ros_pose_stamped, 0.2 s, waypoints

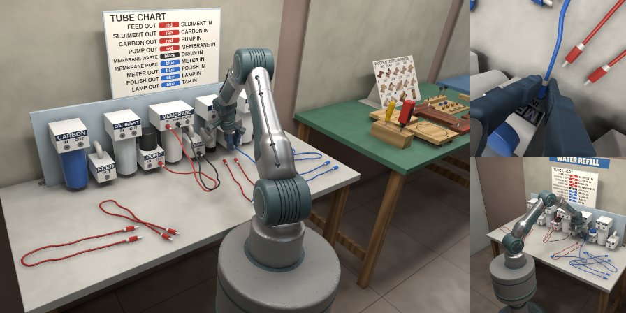R 690 -132 49, 24 -27 -93, -25 91 -33, 11. Base. Camera -625 431 796, 80 -35 -49, -37 -93 6
pose: {position: {x: 0.6899, y: -0.1323, z: 0.0492}, orientation: {x: -0.142, y: 0.973, z: -0.153, w: 0.100}}
gripper: {position: 0.0115}
base: {forward: 0.0000, left: 0.0000, turn_left: 0.000}

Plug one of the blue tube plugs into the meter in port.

pose: {position: {x: 0.6964, y: -0.1321, z: 0.0498}, orientation: {x: -0.136, y: 0.974, z: -0.151, w: 0.102}}
gripper: {position: 0.0081}
base: {forward: 0.0002, left: 0.0000, turn_left: 0.000}
